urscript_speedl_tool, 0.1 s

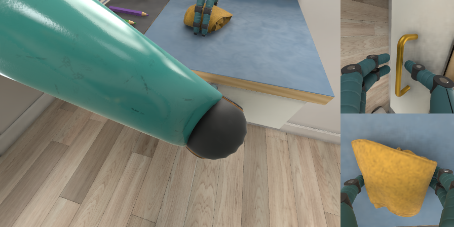R 107 222 503, 2 100 5, -40 5 -91, 106, tips 0 -61 146, 12 62 147, -12 62 147. L 92 329 255, 19 72 67, 21 -70 69, 24, tips 0 21 145, 12 -20 146, -12 -19 147. Base. Head -17 54. Camera 1021, 0 81 59, 100 0 0

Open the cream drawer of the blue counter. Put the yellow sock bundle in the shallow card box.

speedl(in_tool([0.000, 0.000, 0.000, 0.00, 0.00, 0.00]), a=5) # right
rq_move(71) # right
set_thumb([0.000, 0.016, 0.002]) # right
set_index([0.000, -0.043, 0.000]) # right
set_middle([0.000, -0.043, 0.000]) # right
speedl(in_tool([0.000, 0.000, 0.000, 0.00, 0.00, 0.00]), a=5) # left
rq_move(223) # left
set_thumb([0.000, -0.015, 0.000]) # left
set_index([0.000, 0.015, 0.000]) # left
set_middle([0.000, 0.019, 0.000]) # left
set_base([0.000, 0.000, 0.00])
set_head([0.00, 0.00])
